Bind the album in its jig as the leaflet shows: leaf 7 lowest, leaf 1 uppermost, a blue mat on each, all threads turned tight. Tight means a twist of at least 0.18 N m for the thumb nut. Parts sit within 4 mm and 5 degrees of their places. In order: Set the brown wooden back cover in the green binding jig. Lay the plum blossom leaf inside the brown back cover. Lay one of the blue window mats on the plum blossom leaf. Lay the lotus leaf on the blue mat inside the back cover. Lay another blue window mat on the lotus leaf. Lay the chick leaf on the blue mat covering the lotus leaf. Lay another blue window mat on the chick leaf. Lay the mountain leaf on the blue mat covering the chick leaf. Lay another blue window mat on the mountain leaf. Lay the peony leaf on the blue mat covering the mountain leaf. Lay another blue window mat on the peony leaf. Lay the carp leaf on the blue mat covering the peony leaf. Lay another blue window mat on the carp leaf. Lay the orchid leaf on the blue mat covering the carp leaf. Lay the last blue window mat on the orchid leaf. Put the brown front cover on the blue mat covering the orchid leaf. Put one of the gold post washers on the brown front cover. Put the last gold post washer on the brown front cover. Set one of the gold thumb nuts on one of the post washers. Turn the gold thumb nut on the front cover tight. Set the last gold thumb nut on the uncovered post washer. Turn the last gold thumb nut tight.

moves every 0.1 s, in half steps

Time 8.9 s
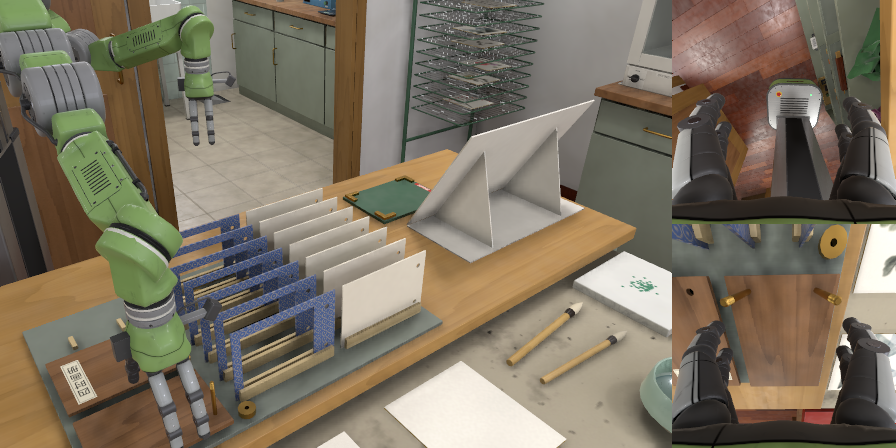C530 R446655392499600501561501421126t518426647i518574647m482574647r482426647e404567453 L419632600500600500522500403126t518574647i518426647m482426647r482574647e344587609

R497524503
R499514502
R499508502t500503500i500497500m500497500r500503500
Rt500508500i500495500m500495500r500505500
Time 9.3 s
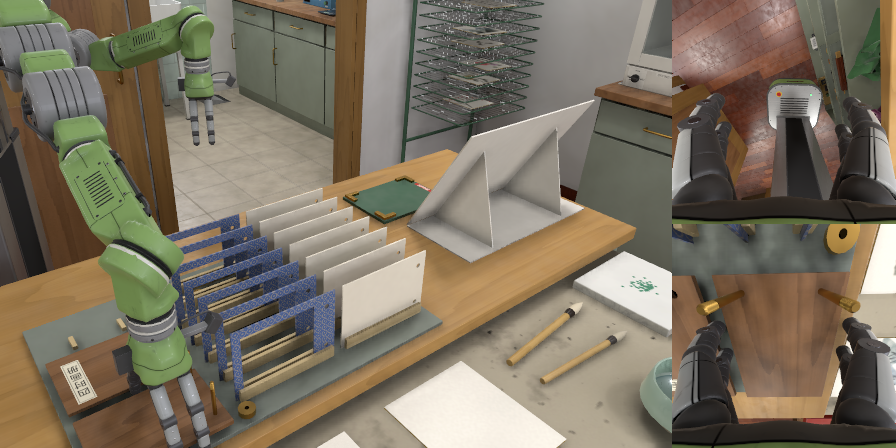C530 R446659392499600500561501421126t518427647i518573647m482573647r482427647e405568452 L419632601500600500522500403126t518574647i518426647m482426647r482574647e344587609

Rt500505500
Rt500501500i500496500m500496500r500504500
Ri500498501m500498501r500501501
Rt500510503i500485504m500485504r500515504
R497498503t500521504i500470505m500470505r500531505
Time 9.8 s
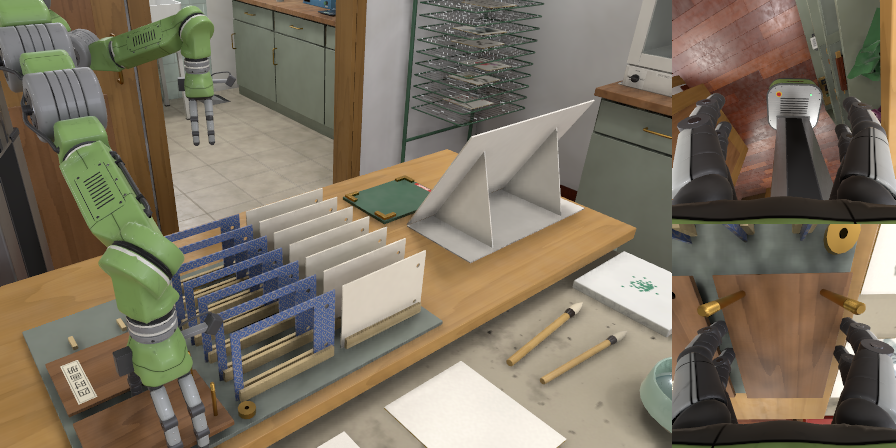C530 R446660392500600500561500421122t518431647i518568647m482568647r482431647e405568452 L419632600500600500522500403126t518574647i518426647m482426647r482574647e344587609

R497498503t500528504i500460503m500460503r500541503
hold
hold
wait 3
R497494503
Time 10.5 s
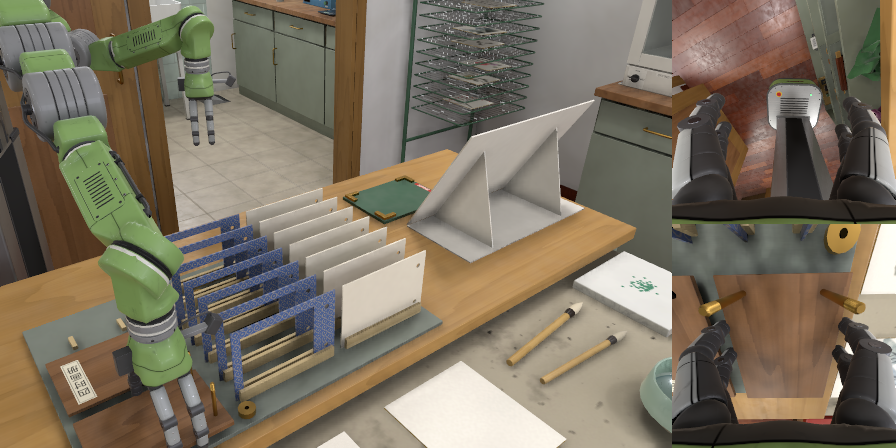C530 R446660392500600500561501421119t518433648i518567647m482567648r482432647e405568451 L419632600500600500522500403126t518574647i518426647m482426647r482574647e344587609

R497488503
R495470505
R488450511500500498500
R475426524501500498500
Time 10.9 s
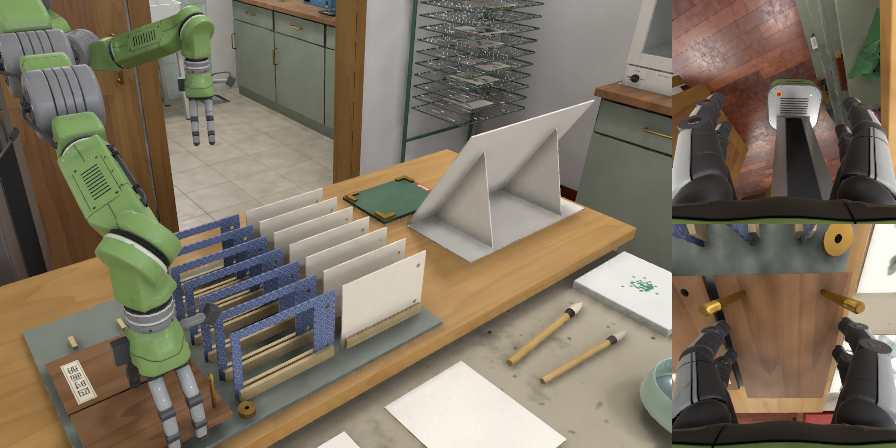C530 R445655393500600500561500421119t518433648i518567647m482567648r482432647e403568454 L419632600500600500522500403126t518574647i518426647m482426647r482574647e344587609

R462412540501498496500
R459406553503498495500
R461410563503498497500
R475418570503496497500
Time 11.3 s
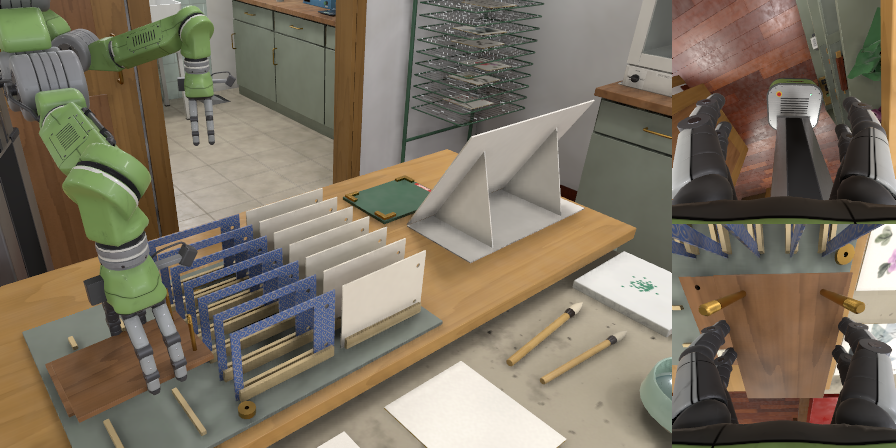C530 R438636403503600501562498421119t518433648i518567647m482567648r482432647e393565467 L419632601500600500522500403126t518574647i518426647m482426647r482574647e344587609

R490432580 L500502500
R505448589502494500500 L507510503507506496500
R515462599502492501500 L515524503519514491500
R525474607502492501500 L533542502534526480500e499538496
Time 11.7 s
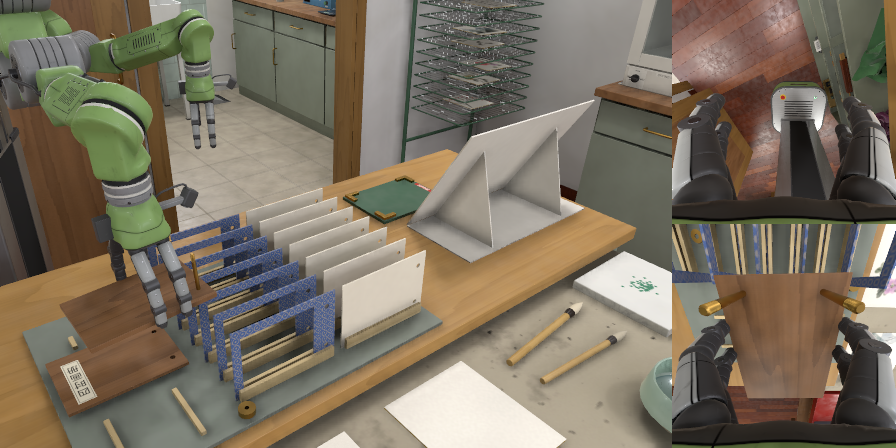C530 R438625421505600501565498424119t518433648i518567647m482567648r482432647e388563481 L421635601502600506518506402126t518574647i518426647m482426647r482574647e345588609

R531482614500492502500 L551554500546538470500
R536490619500492502500 L568552494552546459500
R539494622501492504500 L579544485551548453500
R542496626501490504500 L585530476545552446500
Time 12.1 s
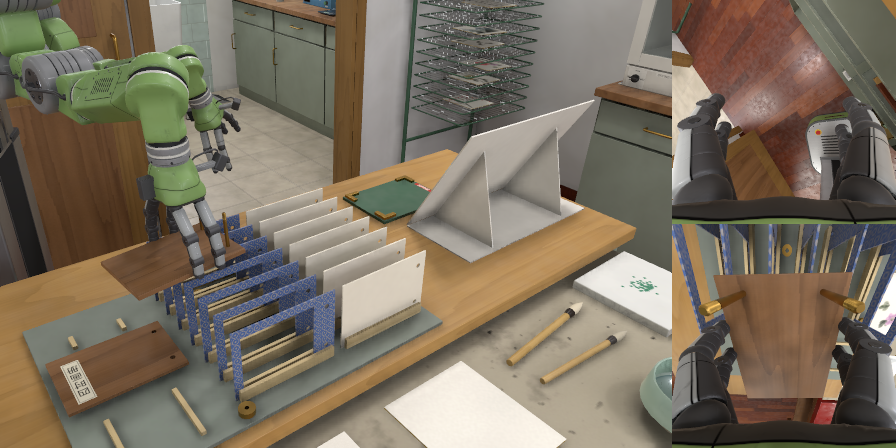C530 R446622445503600500569498428119t518433648i518567647m482567648r482432647e386573494 L435645600532588535495539408126t518574647i518426647m482426647r482574647e344598608

R543496630500490502500 L588516471538554442500
R544498633500490502500 L588504473533556441500
R544498633499490502500 L585496478529560440500
R544500633499490502500 L574492484523564443500
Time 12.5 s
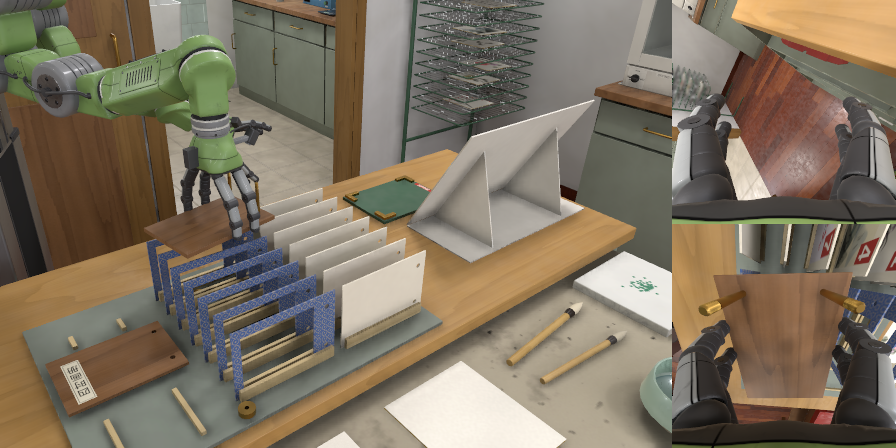C530 R455622471501600499574499433119t518433648i518567647m482567648r482432647e386576503 L455646595576557533483565426126t518574647i518426647m482426647r482574647e340605610

R541500628500492502500 L560492492521566450500
R530500602500494500500 L534496496516554465500
R521500573500494500500 L512500499511542479500
R516502558 L502502501507536486500
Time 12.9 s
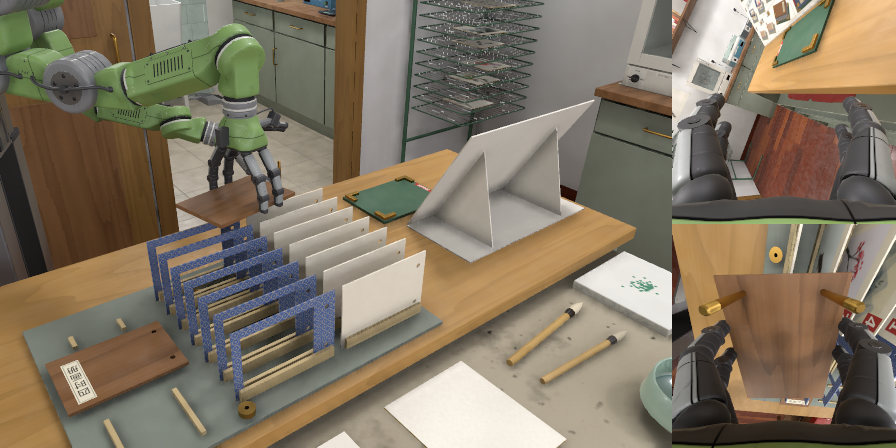C530 R462622493500600497578498437119t518433648i518567647m482567648r482432647e388576508 L465645593594533505476579443126t518574647i518426647m482426647r482574647e333608612

R515502554500496500500e519534512 L502502501507534488500
R512500553500496500500e517538512 L502500501508532490500e505480495
R514500548500496498500 L498500500506528492500
R510500543 L494498499507528494500
